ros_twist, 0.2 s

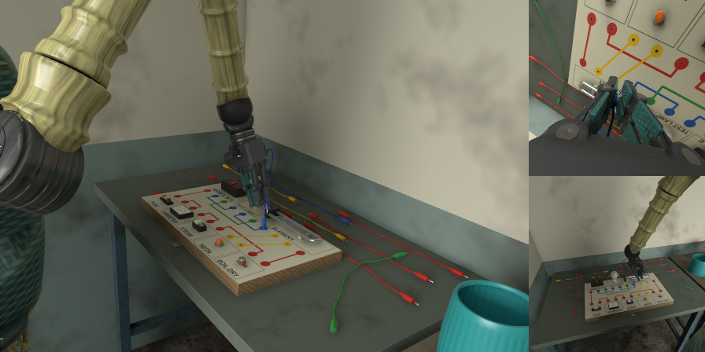R 631 -290 132, 4 -34 -94, 29 90 -32, 11. Base. Camera -308 -840 566, 82 47 -33, 51 -86 5

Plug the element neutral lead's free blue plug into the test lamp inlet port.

twist: {linear: {x: 0.144, y: 0.206, z: -0.006}, angular: {x: 0.41, y: -0.72, z: -0.95}}
gripper: {position: 0.000}
cmd_vel: {linear: {x: 0.000, y: 0.000}, angular: {z: 0.00}}
